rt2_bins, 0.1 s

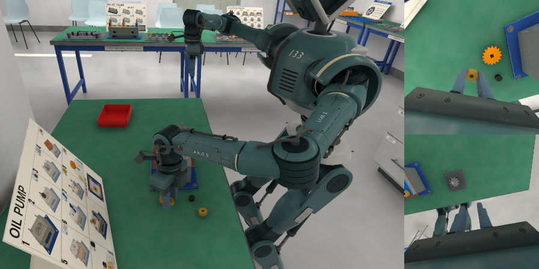R 392 -277 260, 0 0 -100, 0 -100 0, 26. L 510 257 64, 0 -1 -100, -59 -80 0, 24. Base. Camera 526 830 638, -15 -84 -52, -99 14 4

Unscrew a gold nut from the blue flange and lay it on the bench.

0 128 128 128 128 128 128 196 128 128 117 128 128 128 254 128 128 128
